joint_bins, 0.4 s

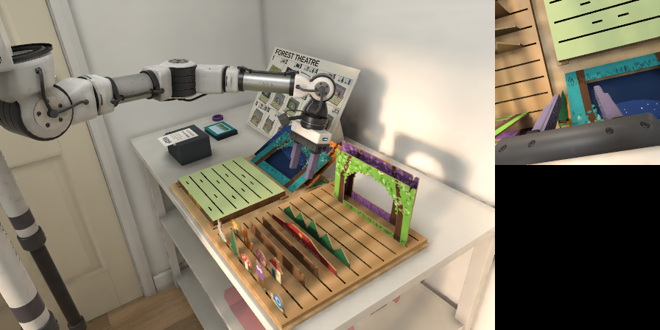R joints -27 82 94 68 -96 -97 138, 797 -78 56, -30 0 -95, 0 100 0, 58. Torso joints 682. Base. Camera 275 -786 591, 39 77 -50, 86 -50 -9

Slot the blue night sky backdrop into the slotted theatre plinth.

131 125 129 121 131 130 132 134 128 128 128 128
